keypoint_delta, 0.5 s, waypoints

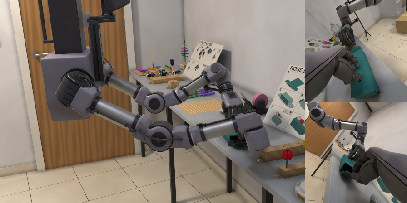R 314 559 1319, 4 77 64, 4 -64 77, 2, tips 15 38 123, 21 55 124, 5 55 124, -12 58 122, -30 56 109. L 303 554 1486, 2 100 -7, -22 8 97, 19, tips 15 -30 125, 22 -64 125, 5 -64 125, -12 -64 121, -32 -65 109. Base. Camera 1419, -2 28 96, 100 6 0

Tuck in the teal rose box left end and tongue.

R500502501499504496499498503t500502501i500500501m500499502r500498500l500499500 L499512502497500505500498491t495507501i500500500m500500500r500500500l500501500 B500500500
